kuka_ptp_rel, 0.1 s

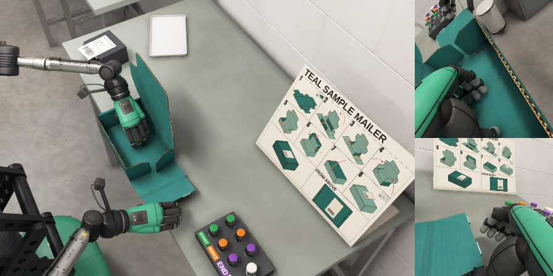R joints -11 66 -31 122 -33 -48 127, 435 -278 860, 56 24 -80, 77 -51 39, 54, tips 14 12 124, 21 80 125, 4 81 125, -12 81 121, -27 83 109. L joints 44 26 -53 82 75 -69 -55, 463 25 837, 0 0 -100, 0 100 0, 54, tips 15 -13 124, 21 -83 125, 4 -80 125, -12 -81 122, -27 -83 109. Torso joints 317. Base. Camera 245 -849 1947, 30 53 -79, 86 -51 -1

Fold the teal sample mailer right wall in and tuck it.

R: PTP_REL {A1 -0.62, A2 1.87, A3 1.37, A4 -0.64, A5 1.61, A6 4.52, A7 3.02}
R: GRIP(52.3)
R: SET_thumb({thumb_x 0.9, thumb_y -0.5, thumb_z 1.0})
L: GRIP(37.5)
L: SET_thumb({thumb_x 0.0, thumb_y 1.3, thumb_z 0.0})
